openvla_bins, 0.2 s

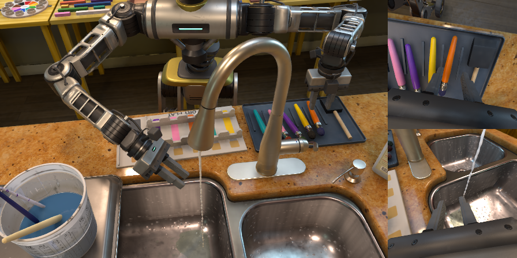R -32 130 834, 78 61 15, -25 52 -82, 30. L 388 -74 981, 6 71 70, 100 -5 -4, 38. Base. Camera 1626, -4 -71 -71

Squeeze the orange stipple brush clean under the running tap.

128 128 128 128 128 128 70 128 131 131 128 129 129 87 128 128 128
